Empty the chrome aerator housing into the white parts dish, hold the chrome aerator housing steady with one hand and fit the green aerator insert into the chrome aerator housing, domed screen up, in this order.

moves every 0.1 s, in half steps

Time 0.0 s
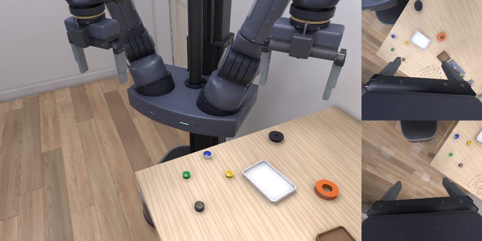C538 R447579391500600500587500451110e439527469 L549576366500600500587500451110e565525442

R499498502500500500460 L499498502
R507506504501506496460
R519516507503514488460
R534532511504524476500 L499498504
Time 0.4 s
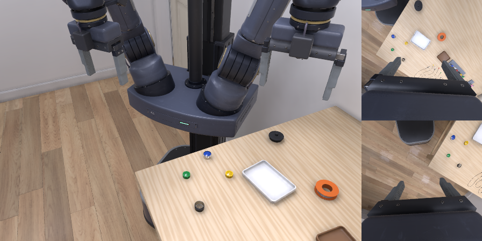C538 R450581392505600501584496445087e439527469 L549576365500600500587500451110e565525442

R550544513507536467460
R568558518509548457464
R580568517511556449500
R587574516512560445500
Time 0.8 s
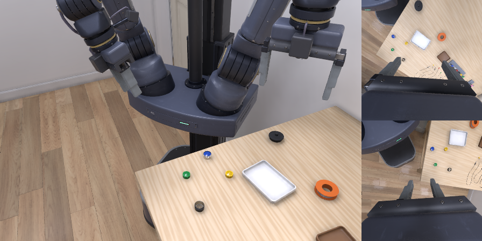C538 R462592394532595501561481423045e436527471 L549576366500600500587500451110e565525442

R589576515513564441500
R587572514513562443500
R588572512513564441500
R582568511513562443500
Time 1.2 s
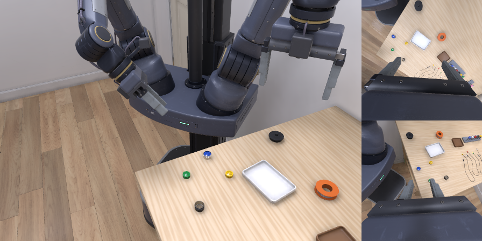C538 R483609397568572485504475403044e431527472 L549576366500600500587500451110e565525442

R572564508511558449500
R563556506510550455500
R550548507507542465500
R538540506506534470500
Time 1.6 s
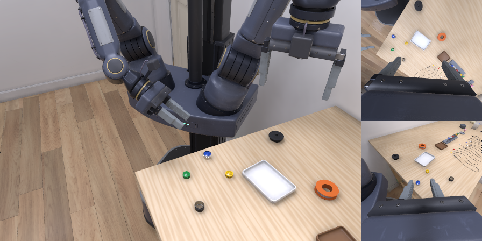C538 R494619397577553466469485406044e424532466 L549576366500600500587500451110e565525442

R536534505505528474500
R536536505505526474500
R537544501506524479500
R536554495505522483500
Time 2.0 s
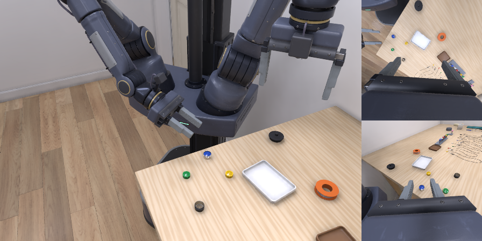C538 R503629398578541452449497414044e420540455 L549576366500600500587500451110e565525442

R532560488501516488500
R524556486500510494500
R517542490
R512528495
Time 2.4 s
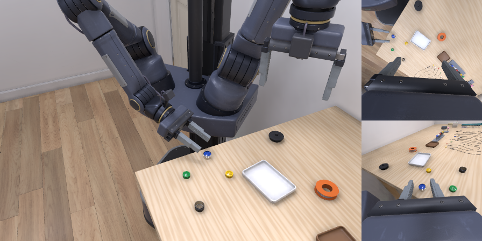C538 R508640395577538448444500417044e427549441 L549576365500600500587500451110e565525442

R506514500
hold
hold
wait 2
R499496502
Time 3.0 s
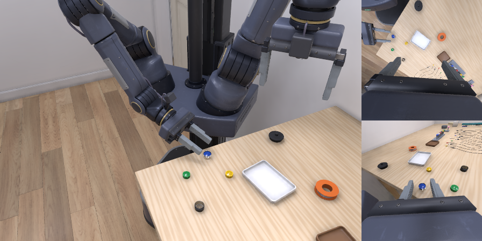C538 R508641395576538448444500417044e429550439 L549576366500600500587500451110e565525442

R499496504
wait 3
R499498502
hold
hold
R507512496
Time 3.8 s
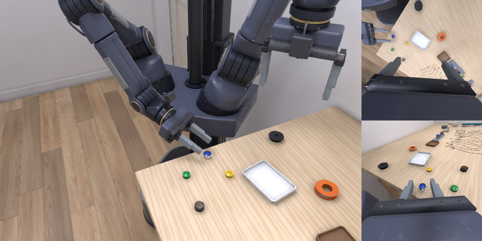C538 R508640395576538448444500417044e429550440 L549576366500600500587500451110e565525442

R515526489
R517532490
R512528495
R505516497
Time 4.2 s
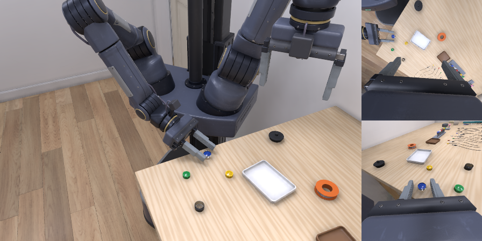C538 R511646393577537448444500417044e432555434 L549576365500600500587500451110e565525442

hold
R499500502
R499500504500500500475
hold
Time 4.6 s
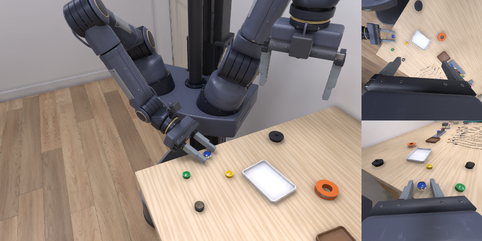C538 R512647393576538448444500417044e432556434 L549576366500600500587500451110e565525442

hold
hold
R499498502
hold
hold
R499498502500500500494
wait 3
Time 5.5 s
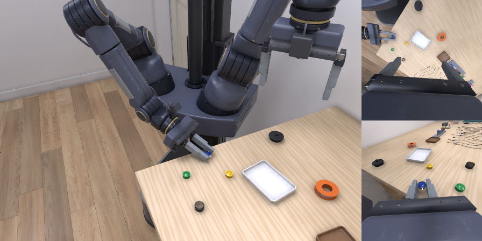C538 R512647393576538448444500417023e432556434 L549576366500600500587500451110e565525442

hold
hold
R499480502
R502460501501502498500
R512436495511504490500
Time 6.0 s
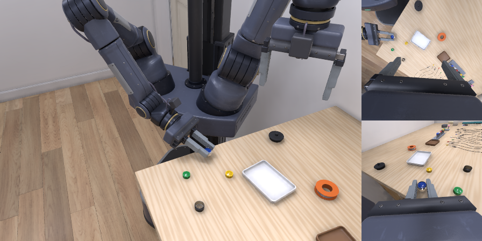C538 R512642392576537447443501418023e432553436 L549576366500600500587500451110e565525442

R527428484525508482500
R558446459541516471500
R590474441553522462500
R607496431561524458500
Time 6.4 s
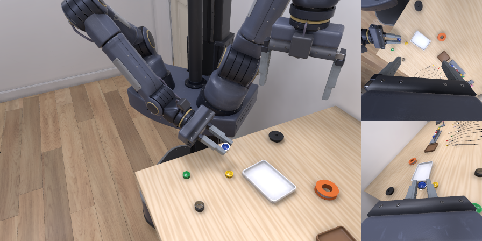C538 R526633383579536450438538431023e431553436 L549576366500600500587500451110e565525442

R605502428565524457500
R595504436565524457500
R582504445562522458500 L499498504
R562504460550518467500
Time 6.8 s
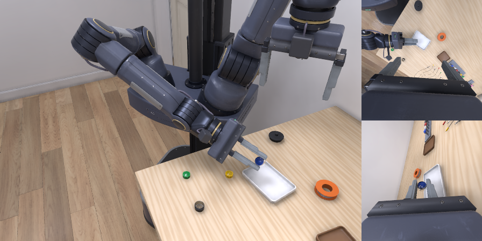C538 R545634370581535453448579467023e436569425 L549576365500600500587500451110e565525442

R542504472537514477500
R524502488520508487500
hold
hold
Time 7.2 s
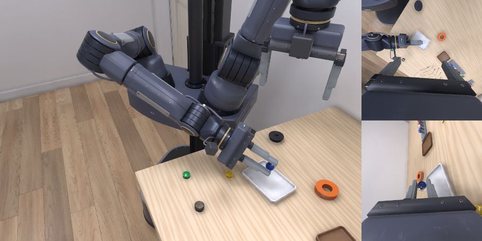C538 R549635367582534454453586480023e438576422 L549576366500600500587500451110e565525442

hold
R499500502532514481500e502498501
R499500502567528464500e502498501
R499502502587536452500e502498501
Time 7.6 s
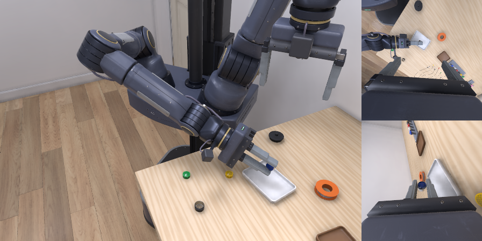C538 R549635367582535454467594512023e439576422 L549576366500600500587500451110e565525442

R499502502590536449500e501504498
R499506502592538447500e501506498
R499508502590538449500e501508498
R499508504592538449500e499510498
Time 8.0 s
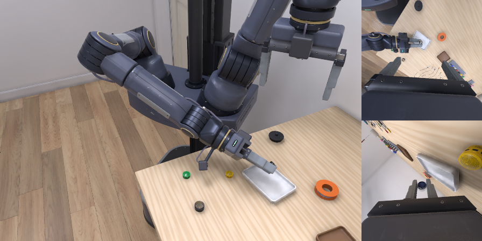C538 R549637367582534454511569571023e439577421 L549576366500600500587500451110e565525442

R499506504592538447500e495512497
R499506502597540447500e493514496
R499504502587536452500
R499502502556524469500
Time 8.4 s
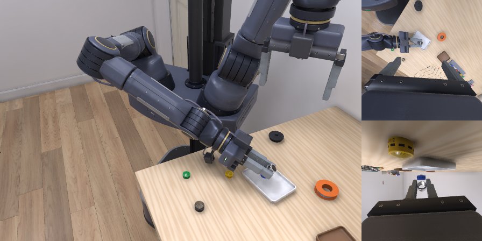C538 R549638367582534454545511589023e438580420 L549576366500600500587500451110e565525442

R499500504522508487500
hold
R499496502500500500500
hold
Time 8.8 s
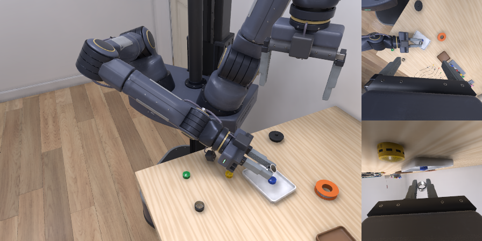C538 R549638367582534454549500587023e437581420 L549576366500600500587500451110e565525442

hold
hold
R485494509483494510500
R473490516463486522500
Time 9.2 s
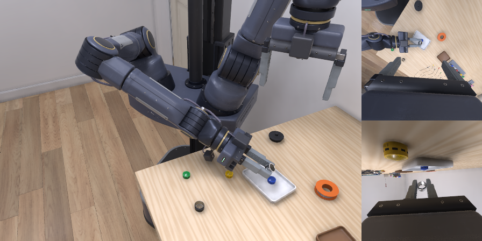C538 R547638368582535454546509588023e437580421 L549576365500600500587500451110e565525442

R461484523441476534500
R454484527426470547500 L497500503500500500460
R451484529414466552500 L488510505500500500460
R453484529411462556500 L475522508500502500460
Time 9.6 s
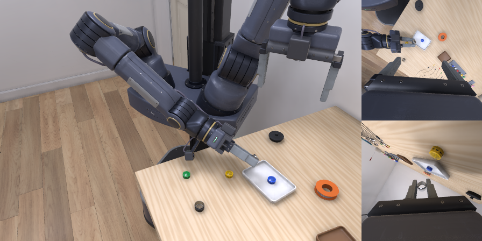C538 R538635373580536452515565574023e436566426 L547578366500600500587500451106e565525442

R453490529413462556500 L460538510
R453492529414462554500 L448552511498502499460
R455494532411462556500 L430568515498502499460
R457494532414462554500 L421576517500504500470
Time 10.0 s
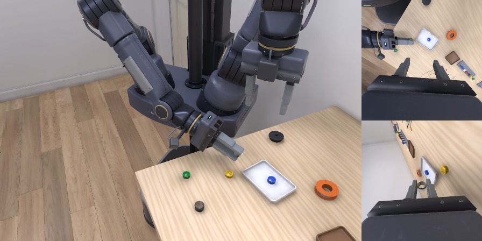C538 R528633379579538451468593519023e442551435 L535590368501600500586499449054e565525441

R457494532414462554500 L417582518499504502500
R456496534411460556500 L415584517499504502500
R457498536411460556500e545464534 L413586519500504500500
R457500536413462556500 L415584517500504500500
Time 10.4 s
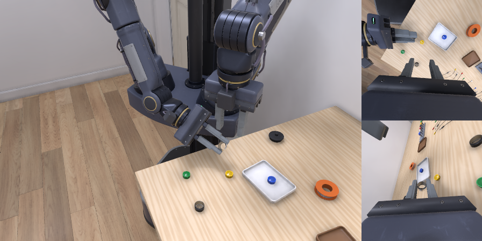C538 R519633386578537450439564454023e450542443 L518608371501600500585500447040e562525433

R459508537413462556500 L413586519499504502500
R462516536418464553500 L415584517498504501500
R470532529435470545500 L419582518
R480544520452478533500 L428578516500504500500
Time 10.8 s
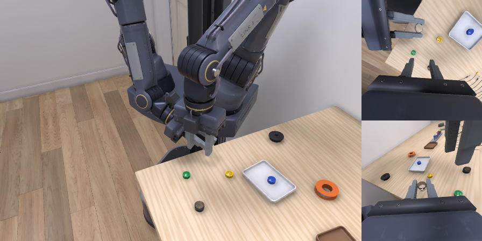C538 R512637392577538448441508420023e458540446 L501626374501600500583499445040e554527420

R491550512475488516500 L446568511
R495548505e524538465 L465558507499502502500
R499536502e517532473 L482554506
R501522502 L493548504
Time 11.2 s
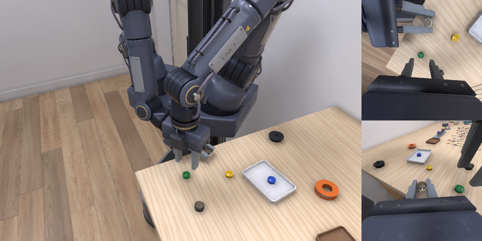C538 R512646393577537448444500417023e463547439 L494638376500600500583500444040e546531410

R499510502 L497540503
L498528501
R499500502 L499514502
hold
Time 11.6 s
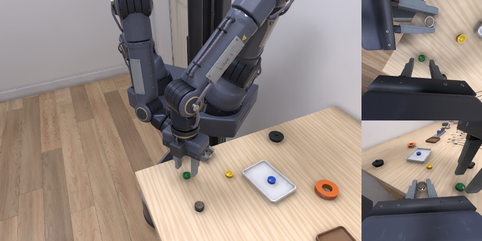C538 R512647393577537448444501417023e463549438 L494644376500600500583500444040e544533407

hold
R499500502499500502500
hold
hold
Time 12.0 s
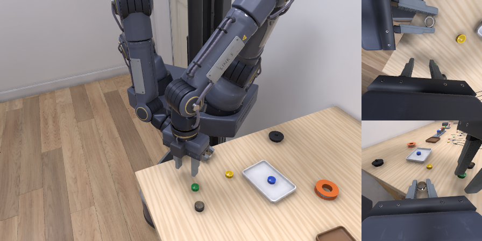C538 R512647393576538448444500417023e463548438 L494644376500600500583500444040e544533407

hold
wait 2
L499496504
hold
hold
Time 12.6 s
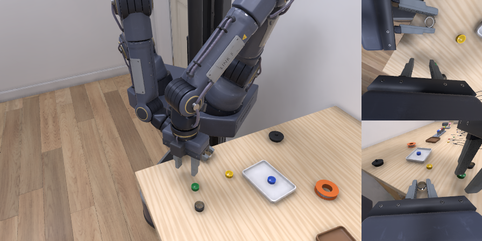C538 R512647393576538448444500417023e463548438 L494643376500600500583500444040e544532407

hold
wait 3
L505500489
L512500476
L520500462
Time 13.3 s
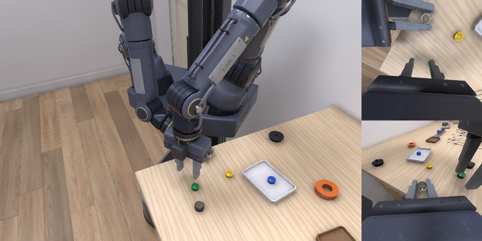C538 R512647393576538448444500417023e463548438 L496643372500600500583500444040e544533406

L524502457
L520510464
L512520476
L505524489
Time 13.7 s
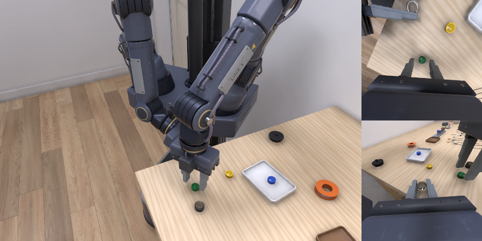C538 R512647393576538448444500417023e463548438 L499647365500600500583500444040e545535403

L501524498
L499514502
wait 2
L499498504500500500475
hold
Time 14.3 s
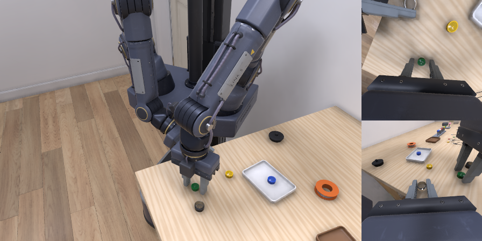C538 R512647393576538448444500417023e463548438 L500649365500600500583500444040e544536401

hold
L499498502
hold
hold
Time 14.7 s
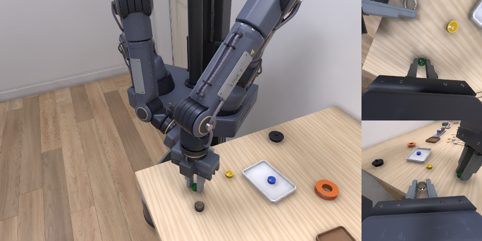C538 R512647393576538448444500417023e463548438 L499649365500600500583500444020e544536401

L499498502498500499492
hold
L499498502500500500500
hold
